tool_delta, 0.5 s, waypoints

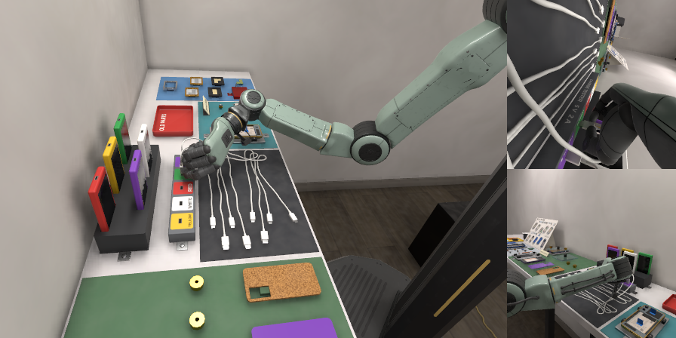R -147 480 601, -88 43 -18, 18 -3 -98, 2, tips 21 40 129, 25 69 132, 8 54 76, -13 52 67. Base. Camera 532, 5 61 79, 100 -9 0

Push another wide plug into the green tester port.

R505500504500500500499t505527483i505474482m500500500r500500500 B500500500
